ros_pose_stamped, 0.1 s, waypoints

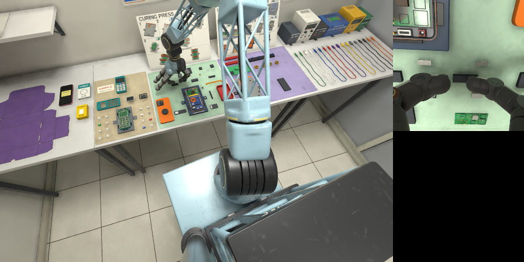R 730 -6 35, 1 3 -100, 12 99 3, 20, tips 0 -23 158, 30 123 158, 0 21 161, -30 124 158. Base. Camera -2 178 831, 42 -18 -89, -39 -92 0
pose: {position: {x: 0.7304, y: -0.0061, z: 0.0350}, orientation: {x: 0.061, y: 0.998, z: 0.015, w: 0.002}}
gripper: {position: 0.0203}
thumb: {thumb_x: 0.0000, thumb_y: -0.0229, thumb_z: 0.1576}
index: {index_x: 0.0303, index_y: 0.1231, index_z: 0.1584}
middle: {middle_x: 0.0000, middle_y: 0.0207, middle_z: 0.1606}
ring: {ring_x: -0.0303, ring_y: 0.1237, ring_z: 0.1579}
base: {forward: 0.0000, left: 0.0000, turn_left: 0.000}

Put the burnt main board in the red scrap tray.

pose: {position: {x: 0.6477, y: -0.0468, z: 0.0350}, orientation: {x: 0.062, y: 0.998, z: 0.027, w: -0.001}}
gripper: {position: 0.0209}
thumb: {thumb_x: 0.0000, thumb_y: -0.0236, thumb_z: 0.1577}
index: {index_x: 0.0303, index_y: 0.1250, index_z: 0.1567}
middle: {middle_x: 0.0000, middle_y: 0.0209, middle_z: 0.1605}
ring: {ring_x: -0.0303, ring_y: 0.1257, ring_z: 0.1559}
base: {forward: -0.0001, left: 0.0000, turn_left: 0.000}
